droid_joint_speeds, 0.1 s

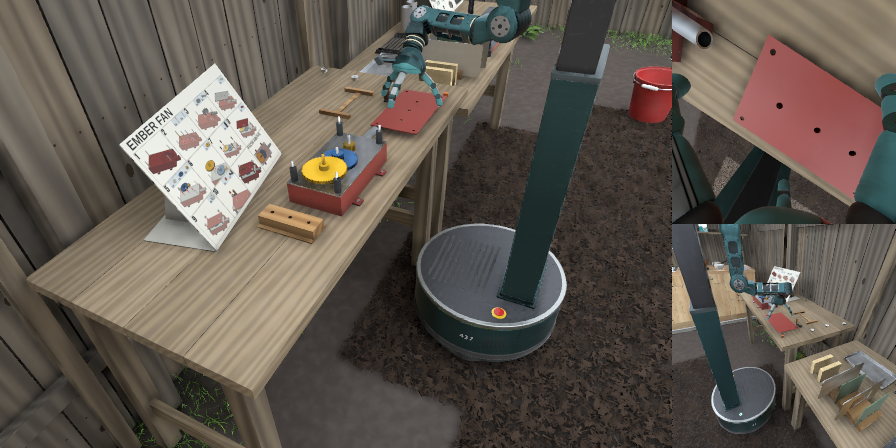R joints 15 -7 96 55 -101 81, 329 65 884, 1 27 -96, -2 -96 -27, 148, tips 0 -109 135, 94 54 138, -94 54 138. Torso joints 835. Base. Camera -153 1335 1543, 39 -66 -64, -88 -46 -6

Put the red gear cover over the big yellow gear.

[0.04, 0.02, -0.21, -0.03, 0.08, -0.18, 0.00, 0.000, 0.062, 0.048, -0.027, -0.010, 0.014, 0.037, -0.020, 0.014, 0.000, 0.000, 0.000, 0.00]
